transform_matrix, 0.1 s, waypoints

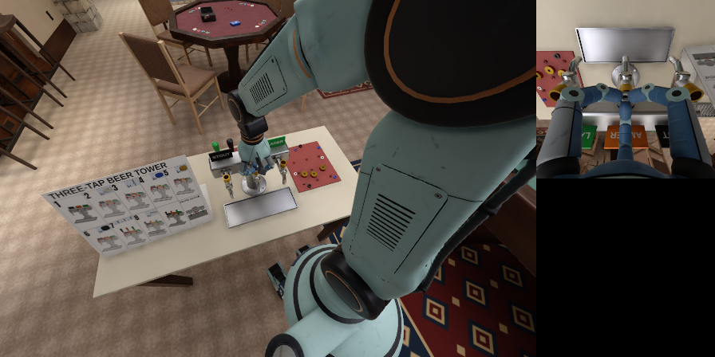R 354 45 244, 0 0 -100, 67 74 0, 10, tips 0 -13 132, 11 6 132, -11 6 132. Base. Camera 33 177 741, 46 -26 -85, -49 -87 0
matrix: -0.743 0.669 0.002 0.354 0.669 0.743 0.004 0.045 0.001 0.004 -1.000 0.244; gripper: 0.010; thumb: 0.000 -0.013 0.132; index: 0.011 0.006 0.132; middle: -0.011 0.006 0.132
base: 0.000 0.000 0.000

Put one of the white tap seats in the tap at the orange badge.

matrix: -0.743 0.669 0.003 0.353 0.669 0.743 0.004 0.048 0.001 0.005 -1.000 0.244; gripper: 0.000; thumb: 0.000 -0.011 0.131; index: 0.007 0.003 0.129; middle: -0.007 0.003 0.129
